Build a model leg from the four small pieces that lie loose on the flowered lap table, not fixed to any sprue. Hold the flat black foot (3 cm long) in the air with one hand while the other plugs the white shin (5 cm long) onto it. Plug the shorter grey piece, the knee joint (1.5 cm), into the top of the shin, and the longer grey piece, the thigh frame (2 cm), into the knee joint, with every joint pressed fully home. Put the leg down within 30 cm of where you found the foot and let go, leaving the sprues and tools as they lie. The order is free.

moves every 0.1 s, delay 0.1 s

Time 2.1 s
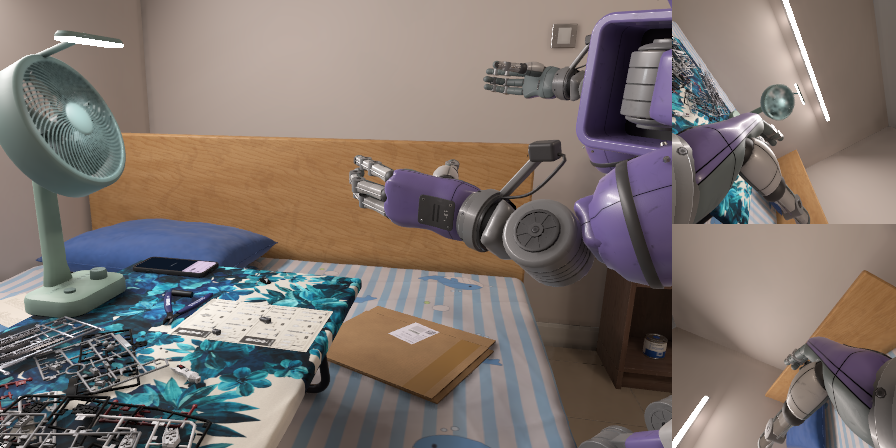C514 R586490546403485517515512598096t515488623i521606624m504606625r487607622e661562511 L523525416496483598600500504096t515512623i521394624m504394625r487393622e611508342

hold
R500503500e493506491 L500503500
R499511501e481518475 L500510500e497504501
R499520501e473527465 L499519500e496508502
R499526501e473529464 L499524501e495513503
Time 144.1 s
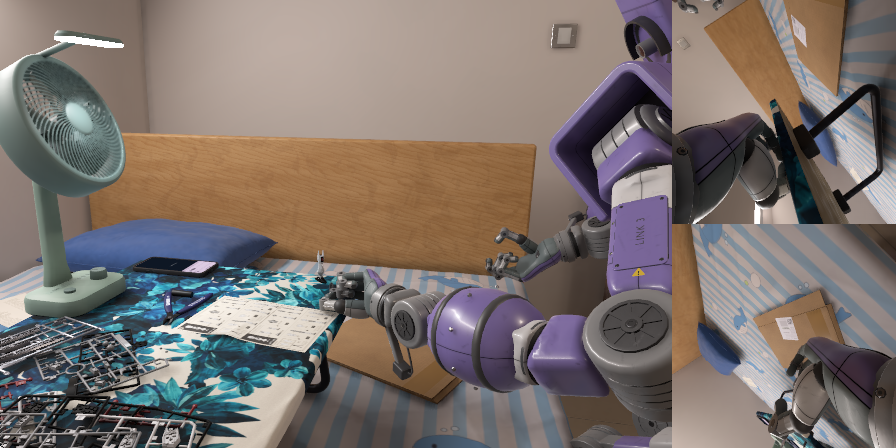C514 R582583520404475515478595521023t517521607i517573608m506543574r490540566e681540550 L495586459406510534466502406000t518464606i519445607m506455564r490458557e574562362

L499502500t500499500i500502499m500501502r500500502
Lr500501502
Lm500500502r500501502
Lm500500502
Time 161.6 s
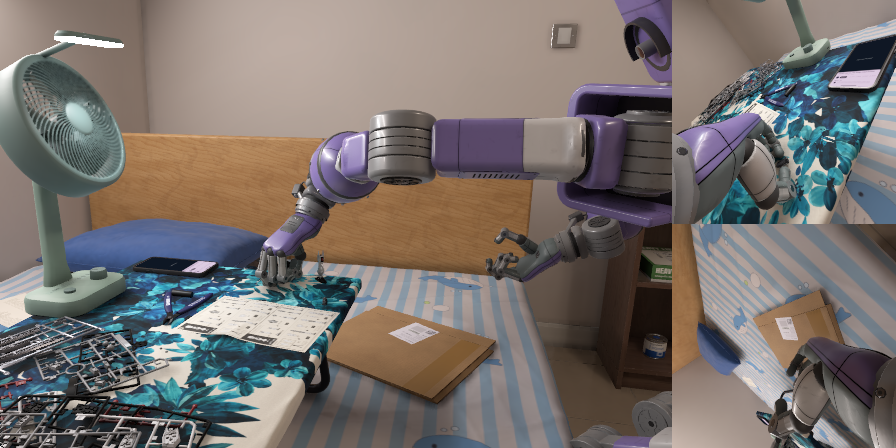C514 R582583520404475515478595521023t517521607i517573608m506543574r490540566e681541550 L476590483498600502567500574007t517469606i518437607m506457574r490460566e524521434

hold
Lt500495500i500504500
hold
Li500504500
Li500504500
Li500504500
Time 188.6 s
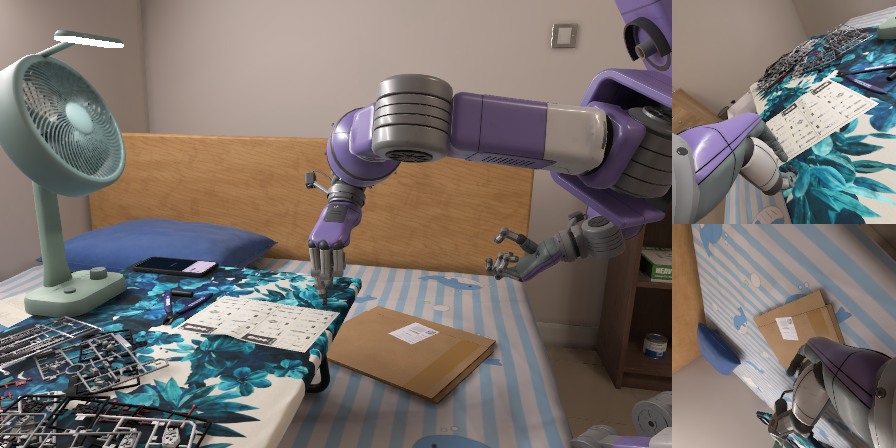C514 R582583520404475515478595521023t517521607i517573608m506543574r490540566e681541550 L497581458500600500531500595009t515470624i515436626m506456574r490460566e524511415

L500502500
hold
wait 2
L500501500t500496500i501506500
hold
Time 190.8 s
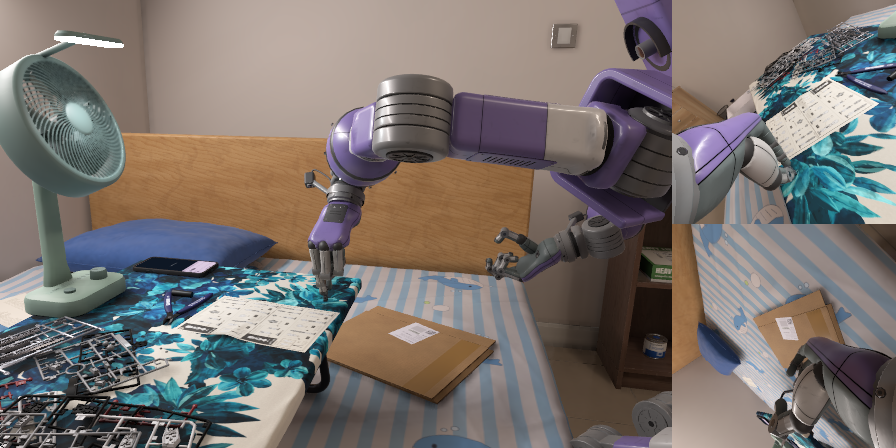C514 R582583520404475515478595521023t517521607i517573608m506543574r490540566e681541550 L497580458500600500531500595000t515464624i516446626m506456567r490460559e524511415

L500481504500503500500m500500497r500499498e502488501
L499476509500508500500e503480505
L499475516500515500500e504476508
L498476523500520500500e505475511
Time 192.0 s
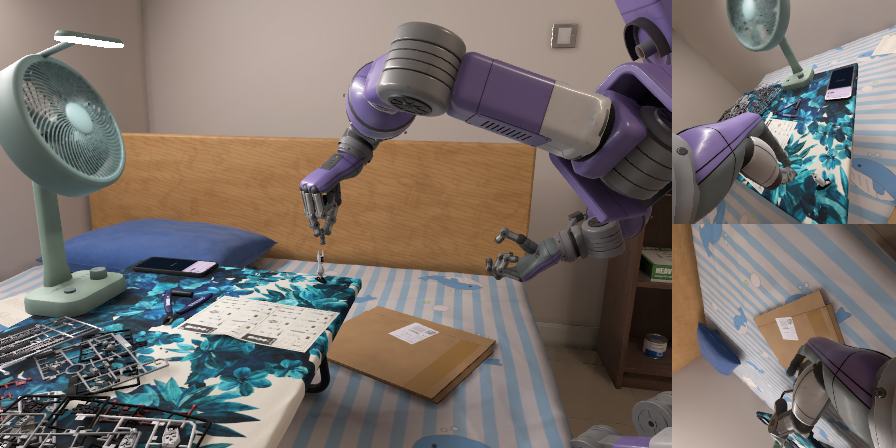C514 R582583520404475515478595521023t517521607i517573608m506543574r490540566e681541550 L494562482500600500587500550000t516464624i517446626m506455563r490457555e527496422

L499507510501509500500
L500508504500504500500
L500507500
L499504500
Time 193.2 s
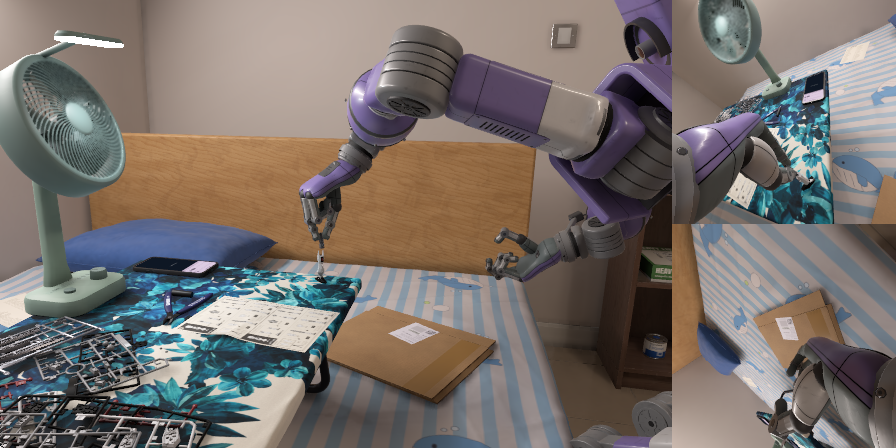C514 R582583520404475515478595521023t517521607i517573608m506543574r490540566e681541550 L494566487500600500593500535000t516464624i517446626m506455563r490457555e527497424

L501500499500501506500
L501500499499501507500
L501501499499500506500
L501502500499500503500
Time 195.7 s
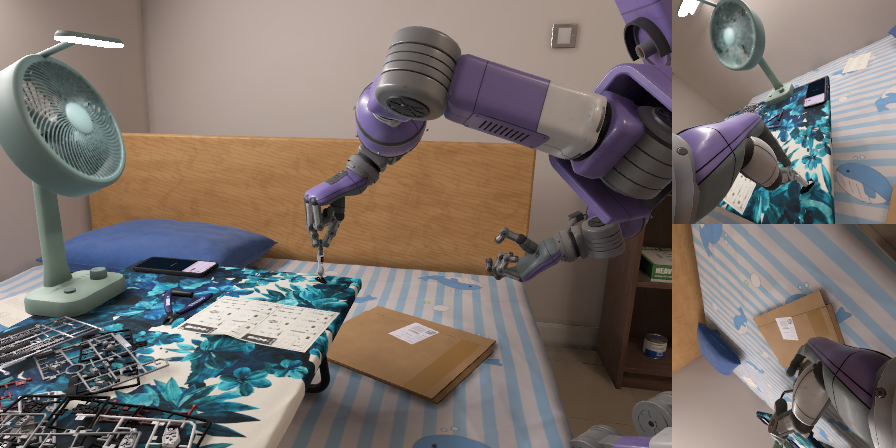C514 R582583520404475515478595521023t517521607i517573608m506543574r490540566e681541550 L494569487490599498594510534000t516464624i517446626m506455563r490457555e527497426

hold
L500501500t501487496i502514494r500500501
Lt501484494i503518492
L500502499t501483494
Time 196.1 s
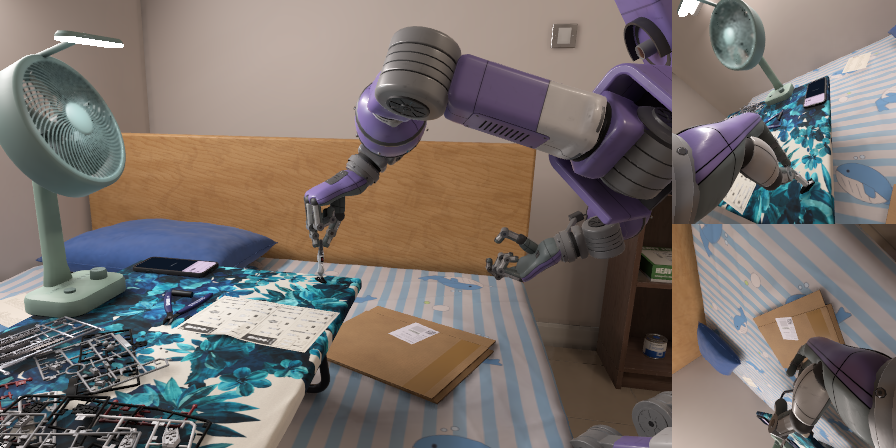C514 R582583520404475515478595521023t517521607i517573608m506543574r490540566e681541550 L494569487490599498594510534000t516464624i516446626m506455563r490457556e527497426

hold
L500502500
hold
L500503500
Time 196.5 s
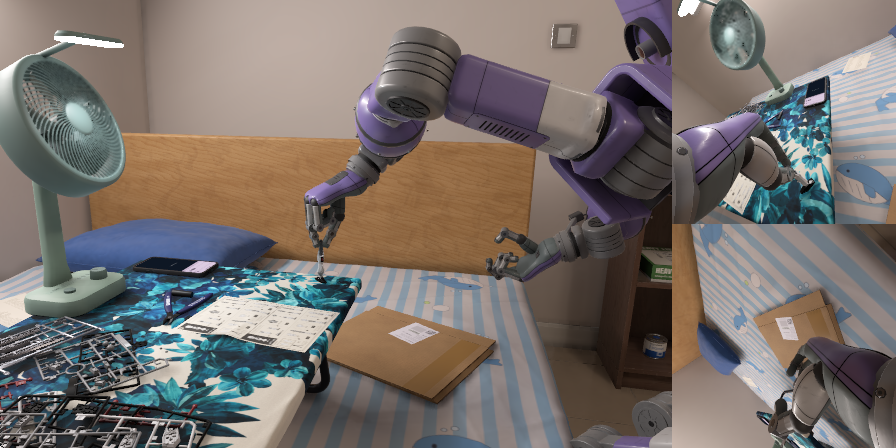C514 R582583520404475515478595521023t517521607i517573608m506543574r490540566e681541550 L494569487490599498594510534000t515463624i517447626m506455563r490457556e527497426

hold
L500504500
hold
hold
L500504499
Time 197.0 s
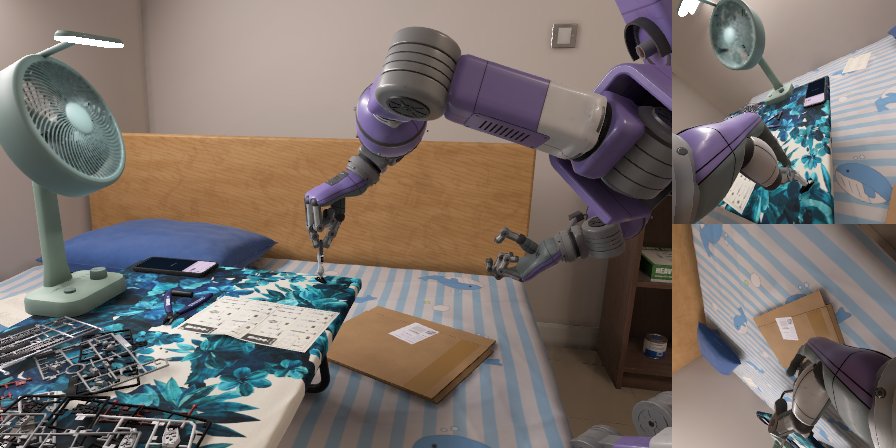C514 R582583520404475515478595521023t517521607i517573608m506543574r490540566e681541550 L494569487490599498594510534000t515463624i517447626m506455563r490457556e527497426

hold
hold
hold
L499504499t503481493i503518492
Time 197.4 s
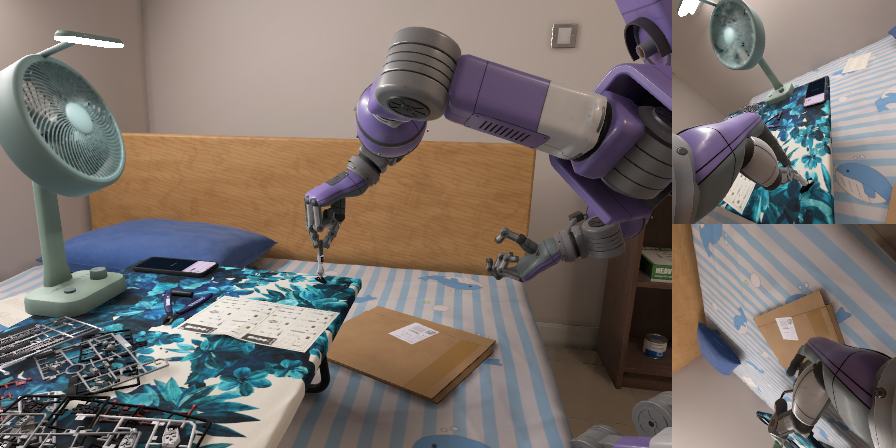C514 R582583520404475515478595521023t517521607i517573608m506543574r490540566e681541550 L494569487490599498594510534000t515463624i517447626m506455563r490457556e527497426

Li503519492
L499505499
hold
hold
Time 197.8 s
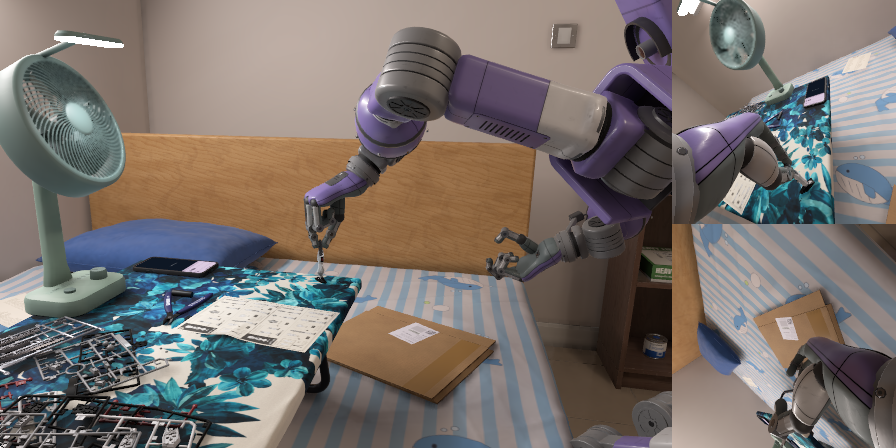C514 R582583520404475515478595521023t517521607i517573608m506543574r490540566e681541550 L494570487490599498594510534000t515462624i518446626m506455563r490457556e527497426

L499505500
hold
hold
L500505499
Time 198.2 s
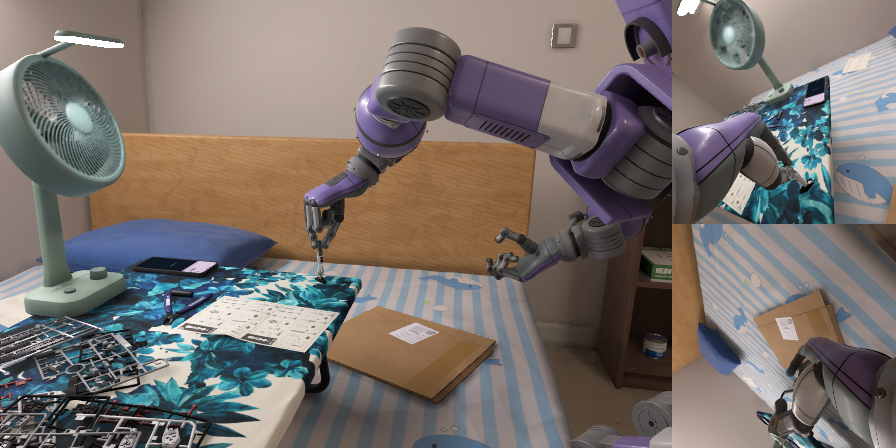C514 R582583520404475515478595521023t517521607i517573608m506543574r490540566e681541550 L494570487490599498594510534000t515462624i518446626m506455563r490457556e527497426

Lt504483494
hold
hold
L500503500t504485495i501518493
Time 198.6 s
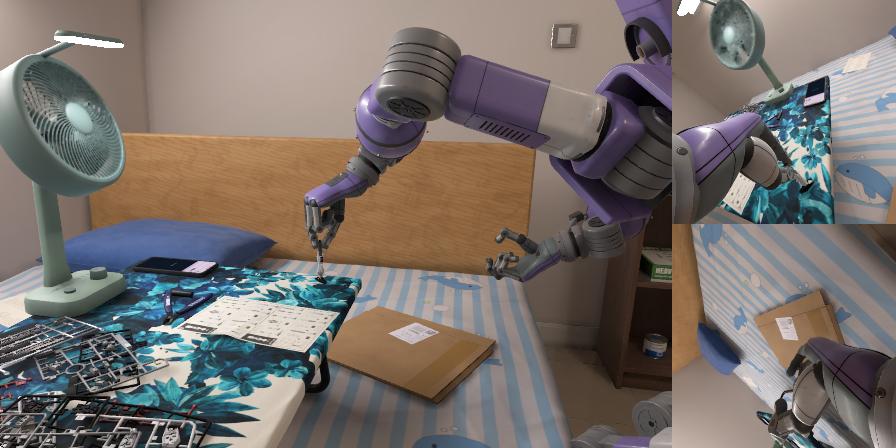C514 R582583520404475515478595521023t517521607i517573608m506543574r490540566e681541550 L494570487490599498594510534000t515462624i518446626m506455563r490457556e527497426

L500502500t504487496i501516494
L500501500t504488496i501515494
L500500499t504488496i501514494
L500499499
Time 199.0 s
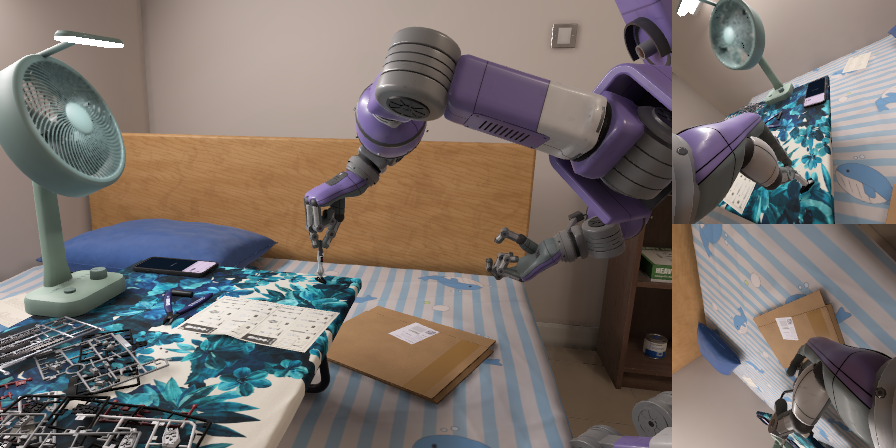C514 R582583520404475515478595521023t517521607i517573608m506543574r490540566e681541550 L494569487490599498594510534000t516463624i518446626m506455563r490457556e527497426

L500499500t503489496i501512495
L500498501t502489497i502512496
L500496500i502511496
L500495500t501489497
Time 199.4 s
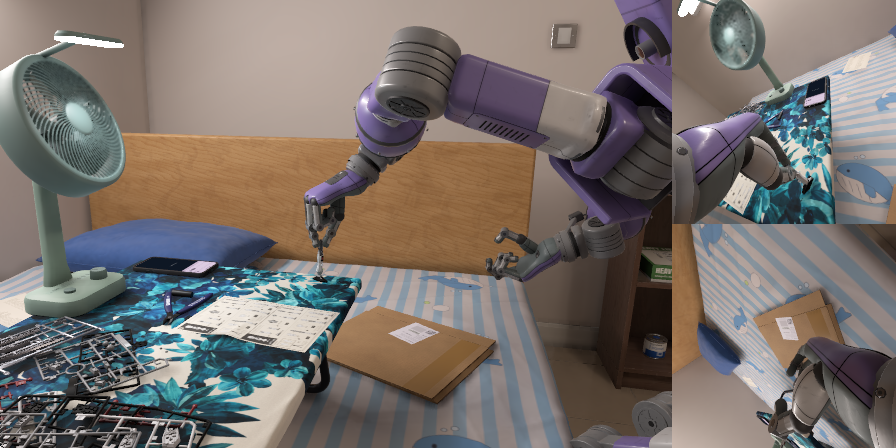C514 R582583520404475515478595521023t517521607i517573608m506543574r490540566e681541550 L494569487490599498594510534000t518463624i516446626m506455563r490457556e527497426

L500496500
hold
L500499500
hold
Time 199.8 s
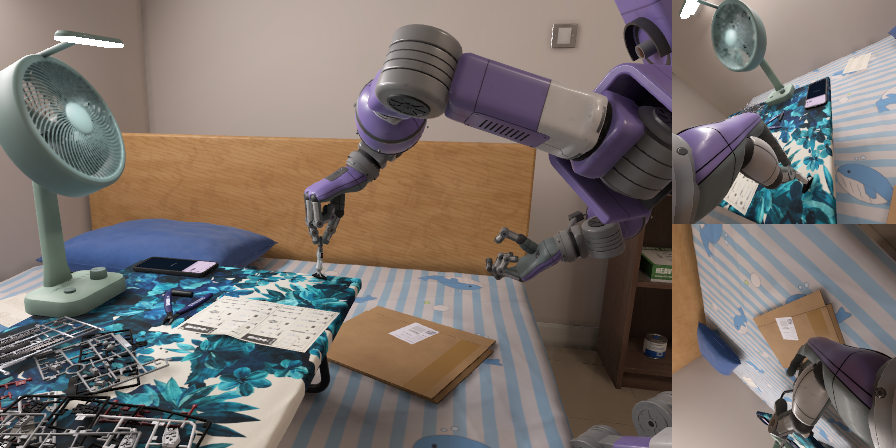C514 R582583520404475515478595521023t517521607i517573608m506543574r490540566e681541550 L494567487490599498594510534000t518464625i516446626m506455563r490457556e527496425

hold
Lt500490496
hold
L499500500500500499500
L499502500500500497500
L499504501499500495500
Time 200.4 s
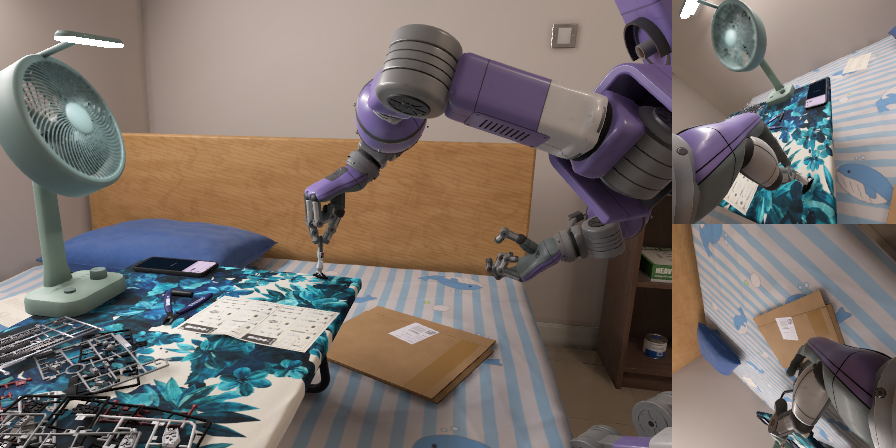C514 R582583520404475515478595521023t517521607i517573608m506543574r490540566e681541550 L494567487490600498594510534000t517464624i516446626m506455563r490457556e527496425

L499504501
L500504500
L500503499
L500502500
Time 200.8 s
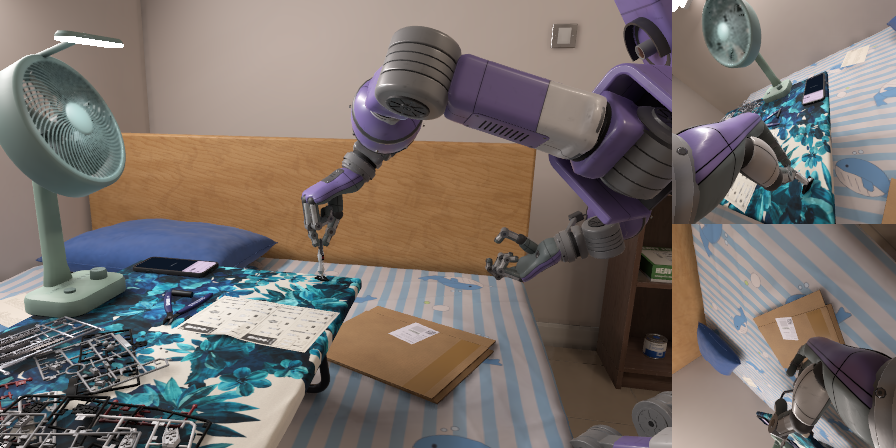C514 R582583520404475515478595521023t517521607i517573608m506543574r490540566e681541550 L494569487495600497594506534000t517464624i516446626m506455563r490457556e527497426

L500501500t500490497
L500501500
hold
hold
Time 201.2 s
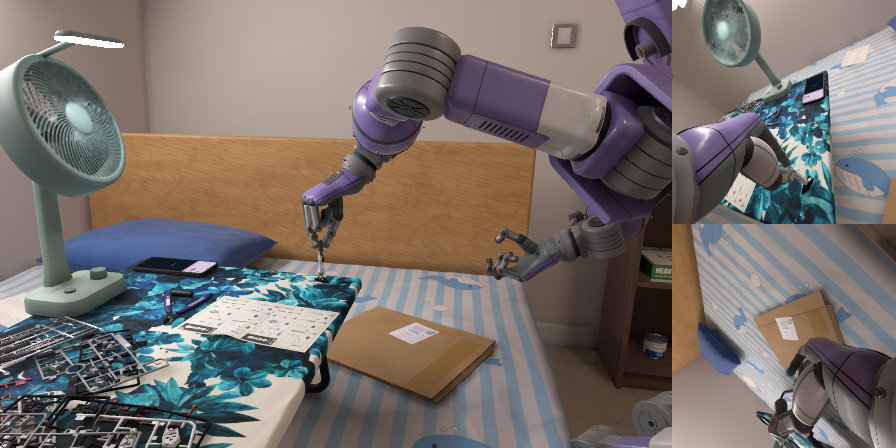C514 R582583520404475515478595521023t517521607i517573608m506543574r490540566e681541550 L494569487495600497594506534000t517464624i516446626m506455563r490457556e527497426

Lt500495499i501505499
Lt501500500i500499500
Lt500501500
Lt500502500i500499500
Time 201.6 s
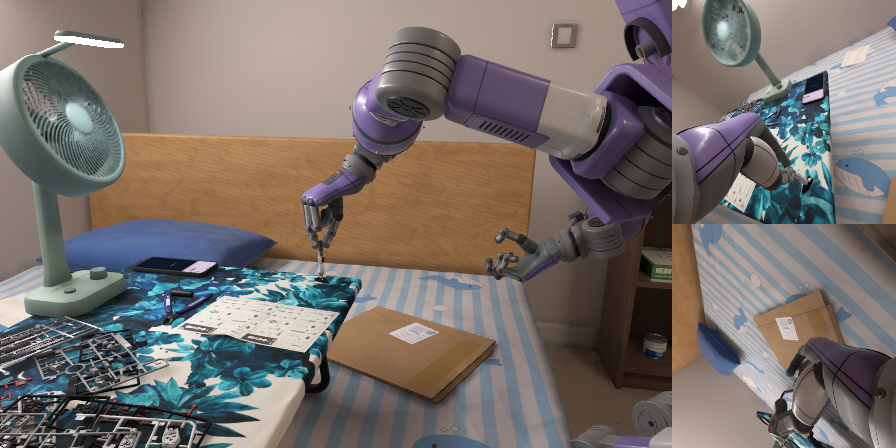C514 R582583520404475515478595521023t517521607i517573608m506543574r490540566e681541550 L494569487495600497594506534000t517464624i516445626m506455563r490457556e527497426

Lt500502500i500498500
Lt500503500i499497500
Lt500508500i499489499m500502503r500502504
Lt499507500m500502505r500501505
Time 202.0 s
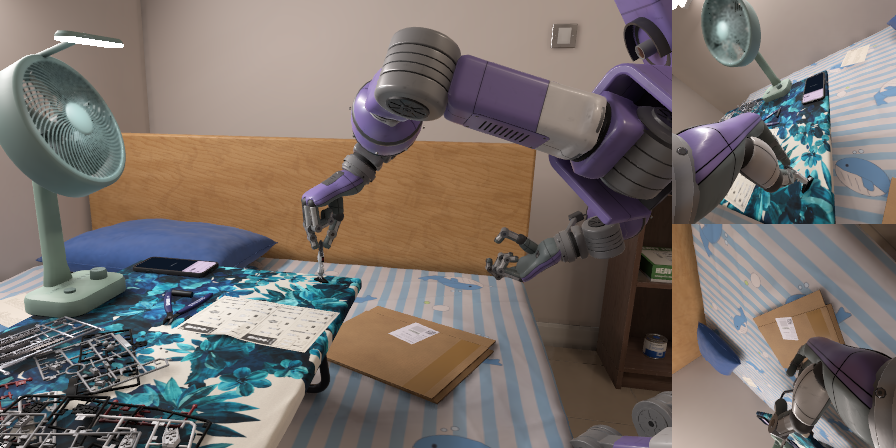C514 R582583520404475515478595521023t517521607i517573608m506543574r490540566e681541550 L494570487495600497594506534003t517467624i516444626m506455563r490457556e527497426

Lt499504500m500501508r500501505
Lr500501505
Lm500500505r500501505
Lr500501504
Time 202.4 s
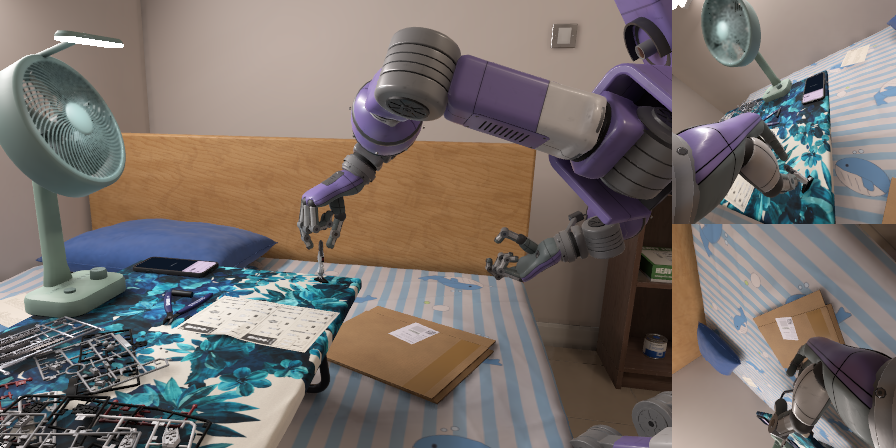C514 R582583520404475515478595521023t517521607i517573608m506543574r490540566e681541550 L494570487495600497594506534013t516473624i516434625m507457569r490458561e527497426

Lt499500500m500500502
Lm500499502
hold
L500496500t500506500i500494500
L500489500t500508500i499493500
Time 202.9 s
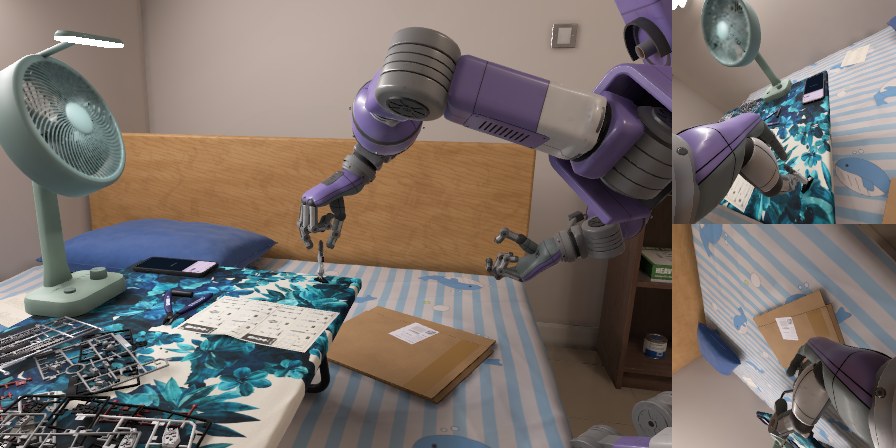C514 R582583520404475515478595521023t517521607i517573608m506543574r490540566e681541550 L494570487495600497594506534013t515473624i515433625m507456574r490460566e527497426

L501481500t500507500
L502474499501500500500
L511473495503500501500i500499500
L525478488506500502500
